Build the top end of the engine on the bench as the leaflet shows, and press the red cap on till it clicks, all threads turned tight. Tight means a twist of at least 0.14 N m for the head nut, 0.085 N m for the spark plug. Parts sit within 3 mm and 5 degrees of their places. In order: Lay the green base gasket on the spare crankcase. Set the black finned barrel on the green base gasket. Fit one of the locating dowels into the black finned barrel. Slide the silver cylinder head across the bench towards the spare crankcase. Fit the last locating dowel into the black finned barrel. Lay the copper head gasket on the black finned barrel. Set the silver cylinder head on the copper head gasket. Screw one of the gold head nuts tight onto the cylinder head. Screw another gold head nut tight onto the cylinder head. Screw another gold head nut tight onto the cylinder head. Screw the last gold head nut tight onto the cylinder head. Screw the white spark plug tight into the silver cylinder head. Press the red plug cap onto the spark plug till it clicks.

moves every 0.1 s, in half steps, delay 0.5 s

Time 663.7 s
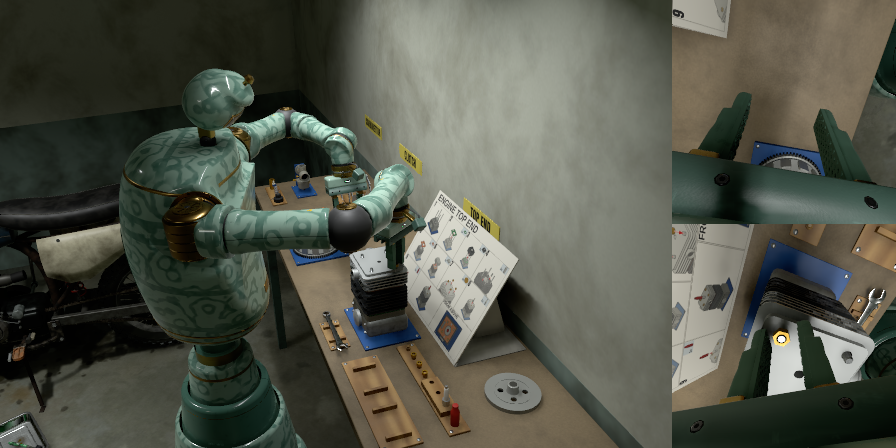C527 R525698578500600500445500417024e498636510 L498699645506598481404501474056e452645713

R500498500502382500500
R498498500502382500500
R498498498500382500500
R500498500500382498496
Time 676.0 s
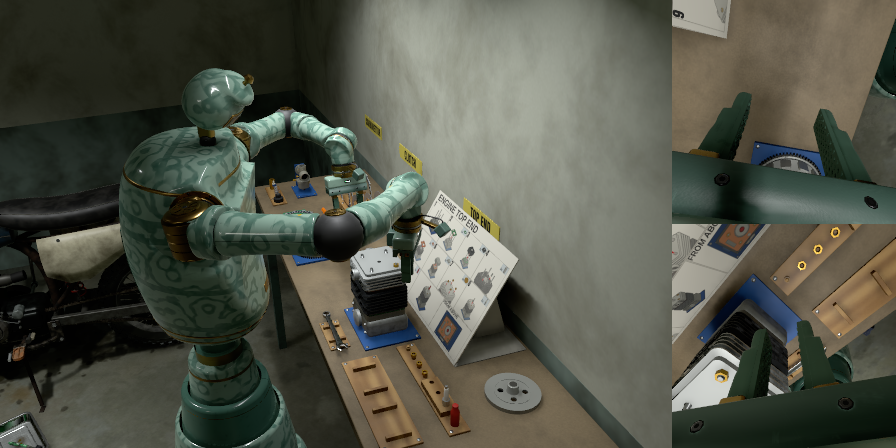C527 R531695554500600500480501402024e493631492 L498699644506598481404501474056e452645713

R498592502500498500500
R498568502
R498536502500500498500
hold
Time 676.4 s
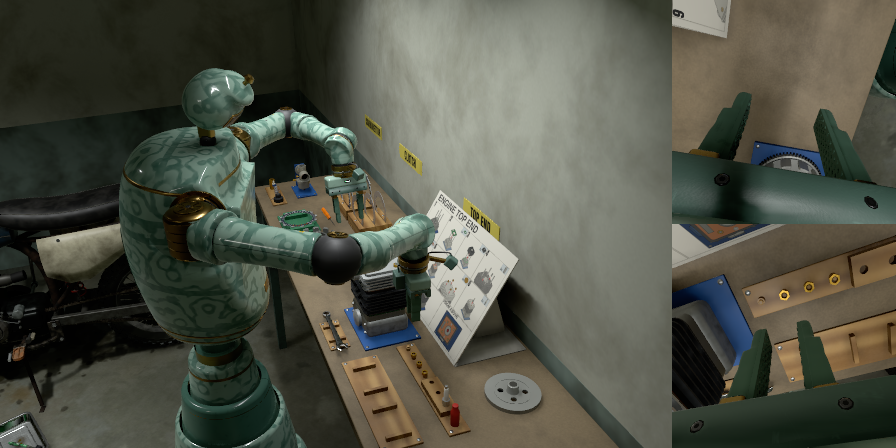C527 R532718547500600500522500403024e492642490 L498699645506598481404501473056e452645713

hold
hold
R502508500
R502516500498500500500
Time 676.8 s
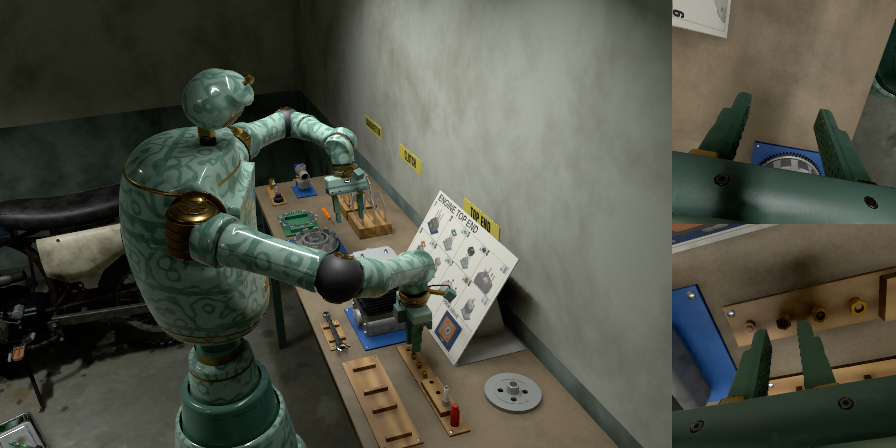C527 R532739547499600500528500404024e492654494 L498699645506598481404501474056e452645713

R500514500
R500510500
hold
hold
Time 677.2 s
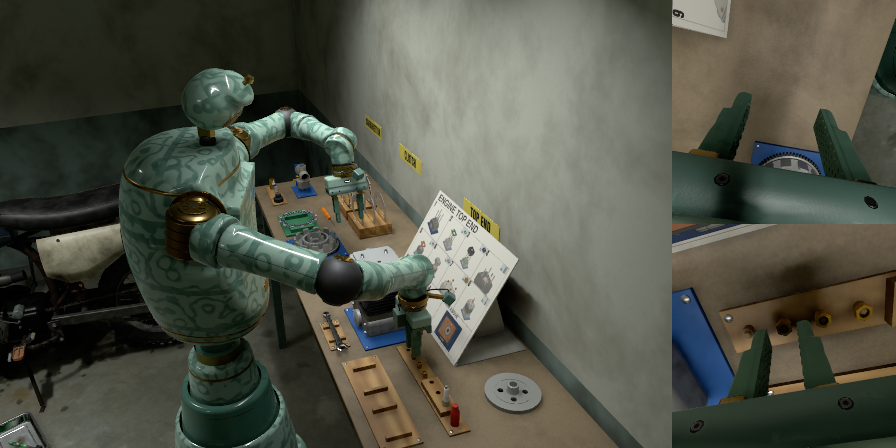C527 R532740547500600500528500404024e492656494 L498699645506598481404501474056e452645713

R500498500500500500476
hold
hold
hold
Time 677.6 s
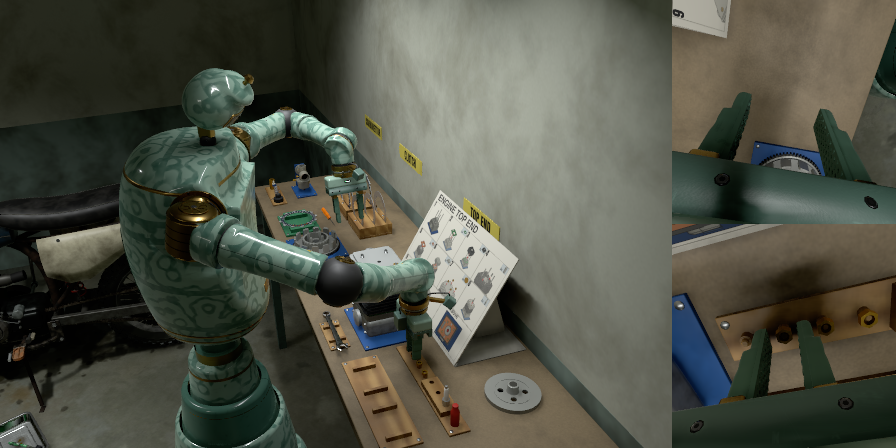C527 R533743547500600499528499404024e492657495 L498699645506598481404501474056e452645713

hold
hold
R498470500
R498438500500498500500
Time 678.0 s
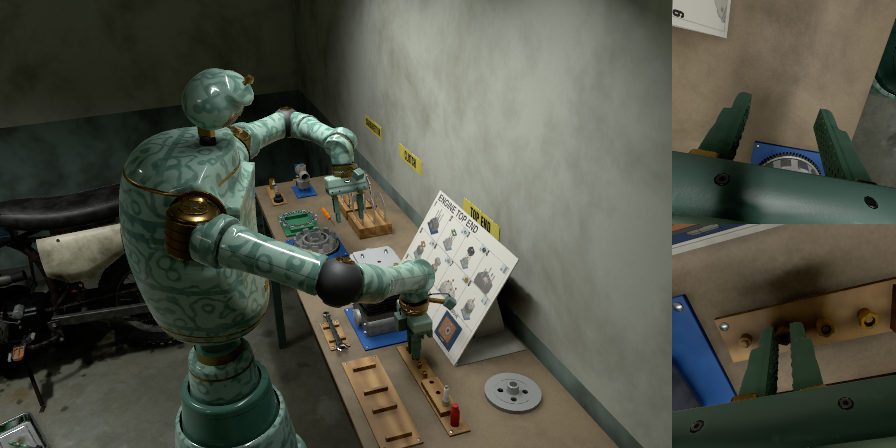C527 R533743547500600499528499404012e492657496 L498699645506598481404501474056e452645713

R498412500500490500500
R497398505500476500500
R494404509500444502500
R491418514500412502500
R491424514500398500500
R491426514500396500500
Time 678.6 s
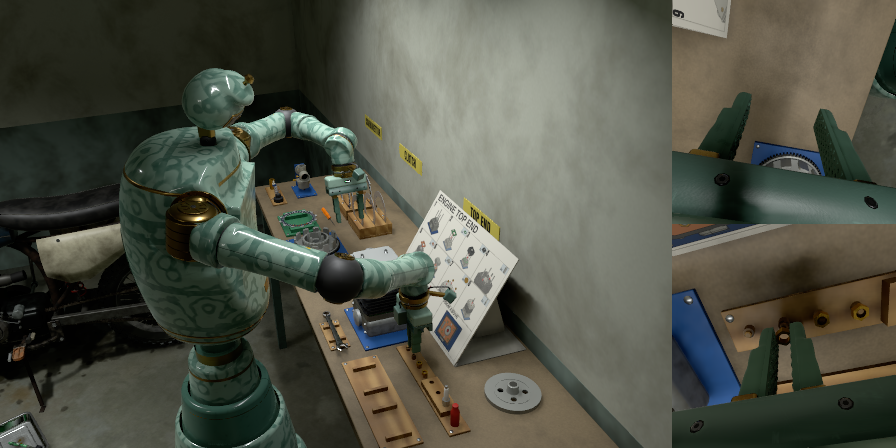C527 R533737547500600499528499404012e492653494 L498699645506598481404501474056e452645713

R491426516500396502500
R489428518500396502500
R484438524500396500500
R480448531500396500500
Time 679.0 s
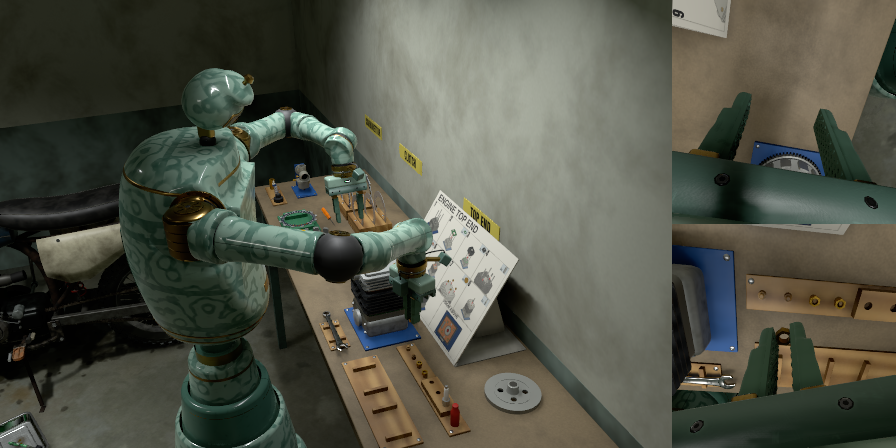C527 R532716549500600500564499423012e493639491 L498699645506598481404501473056e452645713

R472462544500396500500
R464476556500396500500
R456492568500396500500
R452500577500396502500
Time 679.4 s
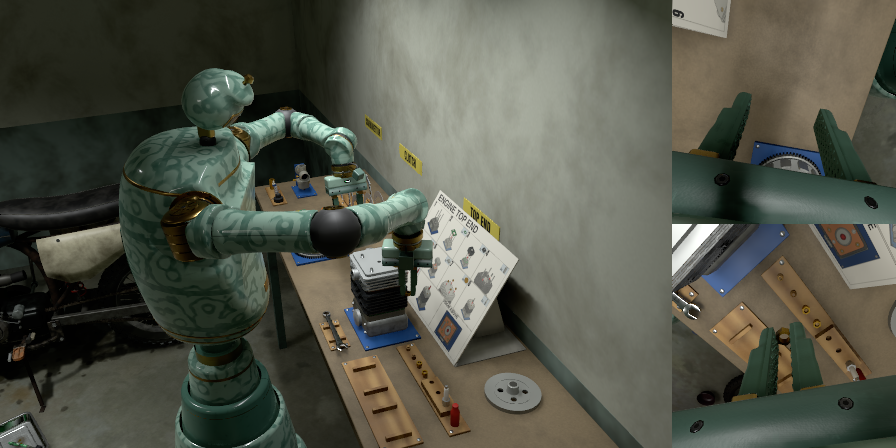C527 R530700552501600500600499492012e492627492 L498699645506598481404501474056e452645713

R451506579500396500500
R451506579500396500500
R450506577500400500500
R455506572500408500500
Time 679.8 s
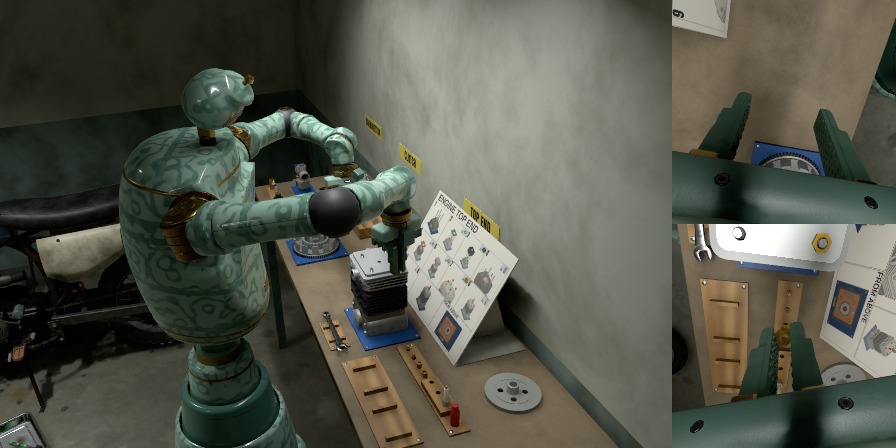C527 R524692562501600500575499566012e492620497 L498699645506598481404501474056e452645713

R464506556500428500500
R477502537500452500500
R489500518500476502500
R497500505
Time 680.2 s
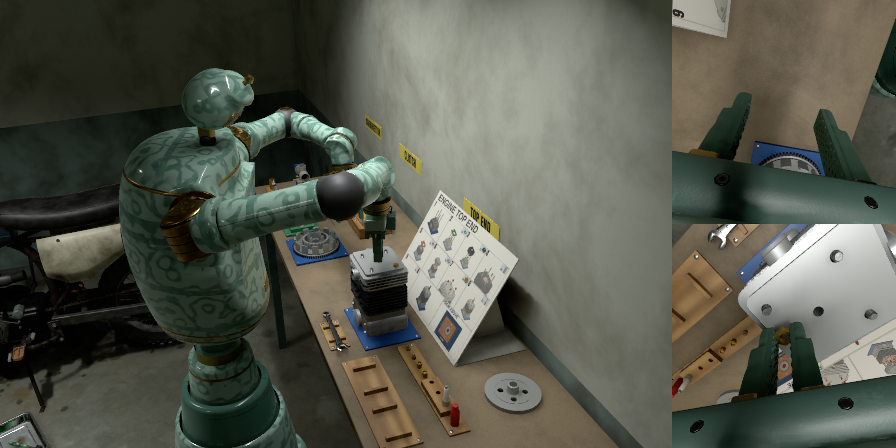C527 R513693579500600500506500600012e495618511 L498699645506598481404501474056e452645713

R498500498502500500500
hold
R500498500500500500500
R500500500
